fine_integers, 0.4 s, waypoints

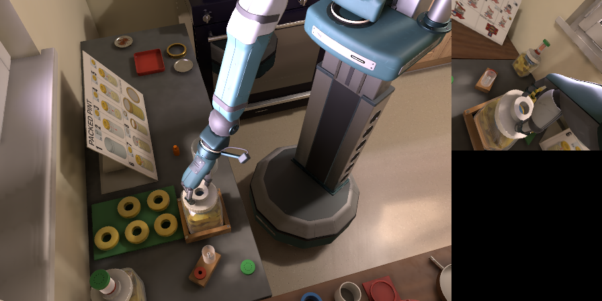R 638 19 954, 0 0 -100, 100 1 0, 33, tips 7 13 125, 24 78 125, 6 44 66. Base. Camera 868 432 1828, -36 -44 -82, -76 65 -2
63757,1910,95440,-22132,-22252,31,3337,650,1285,12464,2438,7794,12546,625,4450,6631,0,0,0

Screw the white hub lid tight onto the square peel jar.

63761,1903,95477,-22110,-22257,3,243,-195,3127,12529,3248,6019,12454,625,4449,6871,23,0,4
